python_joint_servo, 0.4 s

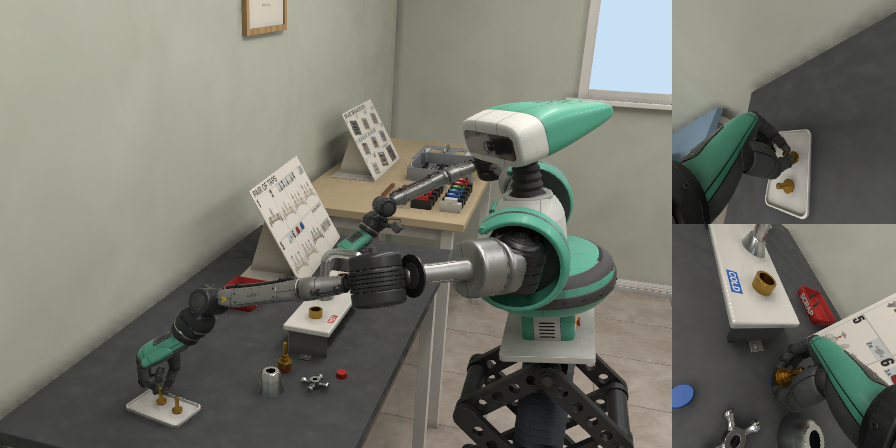R joints 117 69 -127 108 98 -32 -13, 508 -238 20, 0 0 -100, 71 71 0, 22, tips 14 27 124, 25 64 125, 6 64 125, -10 43 56, -22 42 51. L joints 107 48 -121 57 86 -40 38, 691 446 38, 0 0 -100, -94 -35 0, 0, tips 15 -38 124, 16 -56 126, 6 -43 73, -10 -40 65, -21 -39 58. Torso joints 215. Base. Camera -2 1510 812, 29 -90 -33, -95 -31 2
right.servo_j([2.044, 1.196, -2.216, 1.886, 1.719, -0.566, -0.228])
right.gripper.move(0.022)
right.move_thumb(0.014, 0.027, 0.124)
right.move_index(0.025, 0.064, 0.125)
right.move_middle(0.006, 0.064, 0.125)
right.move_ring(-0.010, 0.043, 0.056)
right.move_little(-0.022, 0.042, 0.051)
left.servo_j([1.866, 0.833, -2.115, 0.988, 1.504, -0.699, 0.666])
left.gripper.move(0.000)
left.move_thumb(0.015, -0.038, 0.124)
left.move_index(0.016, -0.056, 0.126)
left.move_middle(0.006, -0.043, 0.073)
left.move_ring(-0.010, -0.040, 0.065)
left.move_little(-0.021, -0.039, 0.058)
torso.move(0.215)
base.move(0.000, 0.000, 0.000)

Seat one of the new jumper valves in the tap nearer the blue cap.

right.servo_j([2.044, 1.197, -2.216, 1.885, 1.720, -0.565, -0.230])
right.gripper.move(0.007)
right.move_thumb(0.015, 0.042, 0.120)
right.move_index(0.023, 0.057, 0.122)
right.move_middle(0.006, 0.058, 0.122)
right.move_ring(-0.010, 0.042, 0.056)
right.move_little(-0.021, 0.042, 0.051)
left.servo_j([1.987, 0.892, -2.102, 1.132, 1.475, -0.791, 0.661])
left.move_thumb(0.016, -0.045, 0.123)
left.move_index(0.017, -0.051, 0.123)
left.move_middle(0.006, -0.043, 0.069)
left.move_ring(-0.010, -0.041, 0.061)
left.move_little(-0.021, -0.039, 0.055)
